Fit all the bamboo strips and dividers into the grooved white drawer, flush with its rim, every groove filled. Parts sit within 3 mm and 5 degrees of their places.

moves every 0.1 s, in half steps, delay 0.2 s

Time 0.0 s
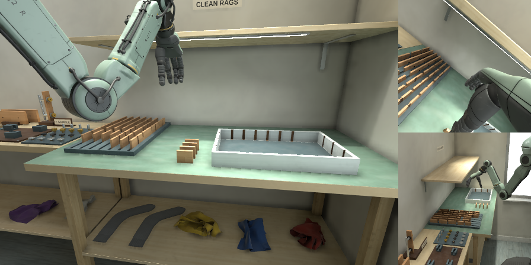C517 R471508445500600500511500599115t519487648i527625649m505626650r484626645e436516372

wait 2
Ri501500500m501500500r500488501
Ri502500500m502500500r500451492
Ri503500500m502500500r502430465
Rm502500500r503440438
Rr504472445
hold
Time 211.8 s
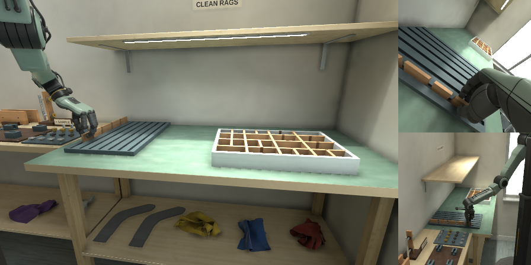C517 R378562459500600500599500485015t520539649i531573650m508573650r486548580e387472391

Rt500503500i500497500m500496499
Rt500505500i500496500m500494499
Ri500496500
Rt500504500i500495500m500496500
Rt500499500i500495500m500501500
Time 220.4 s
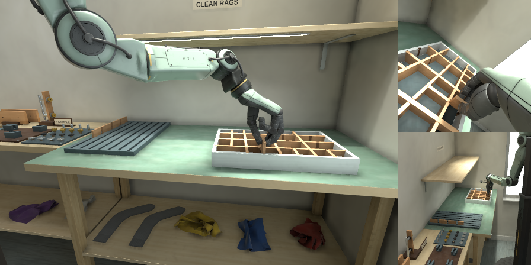C517 R551553403504600499599496486004t520544648i530567650m509567650r487545571e446486357

R500524500
R500524500
R498522500
R498518500
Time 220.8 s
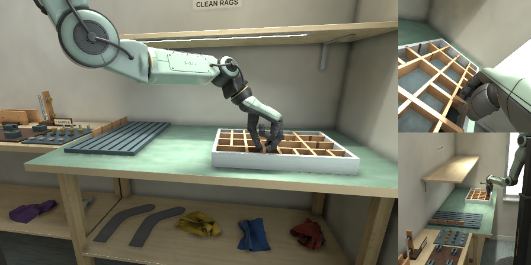C517 R551558403503600499599497485004t519544648i530567650m509567650r487545571e448486358

R500514500
R500508500
hold
hold
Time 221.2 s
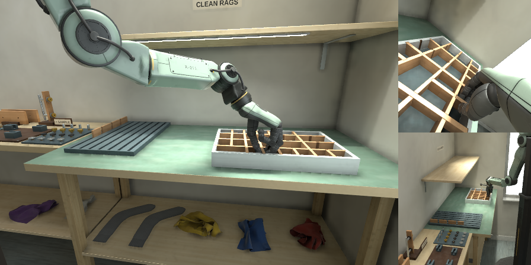C517 R551562403503600499599497485004t519544648i530567650m509567650r487545571e448486358

Rt501507498i499497499m500496498
R500498500t500499500i500499500m500499500
Ri500501500m500501500
hold
Rt500500499i500501500m500501500
R498498500t500499500i500501500m500501500
R500494500t500496500i500504500m500504500
R500488500t500497500i500504499m500504499
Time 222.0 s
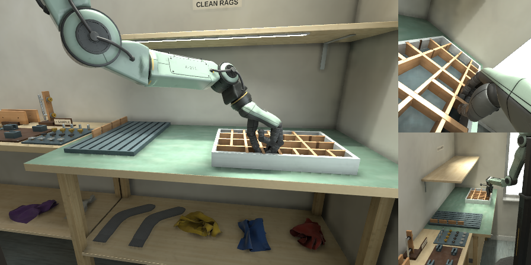C517 R551562403503600499599497485007t519542648i530569650m509569650r487545571e448486359

R500468500i500503500r500500502
R500450500r500502505
R500450500m499500500r500502505
R500464500r500502505
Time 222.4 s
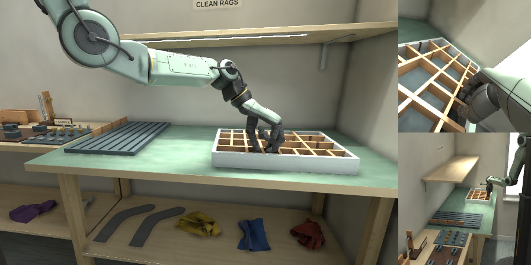C517 R551558403503600499599497485014t519539648i530573649m509573650r487545571e448486358

R500482500r500502504
hold
Rr500501502
hold
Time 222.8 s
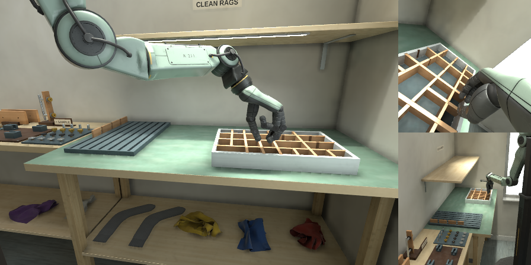C517 R551550403503600499599497485015t519539648i531573650m508573650r487547578e446486357

hold
R500498500
hold
Re500508500
Re500514500
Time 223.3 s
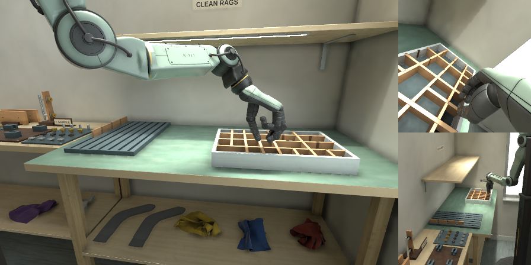C517 R551550403503600499599497485015t519539648i531573650m508573650r487548579e447486357

R500500500e500518500
Re500520500
Re500522500
R500498500e500524500
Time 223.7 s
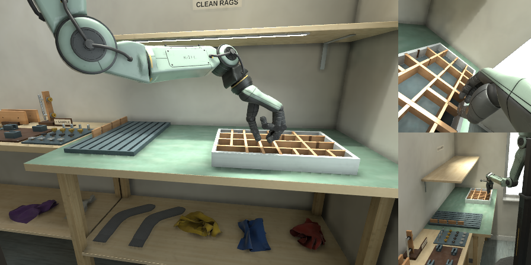C517 R551550403503600499599497485015t519539648i531573650m508573650r487548579e446489357

Re500526500
Re500530500
Re502532500
Re502534502
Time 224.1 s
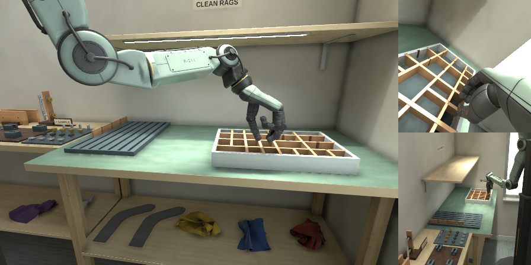C517 R551550403503600499599497485015t519539648i531573650m508573650r487548579e446494357

Re504536502
Re504536502
Re504536502
Re506536504
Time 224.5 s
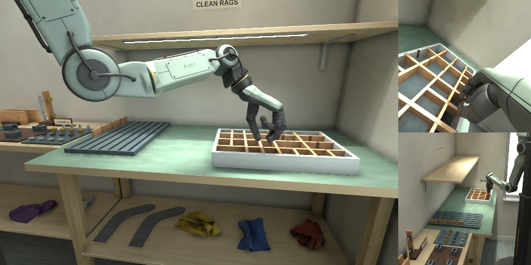C517 R551550403503600499599497485015t519539648i531573650m508573650r487548579e447502357

Re506536504
Re508536504
Re508536504
Re508536506
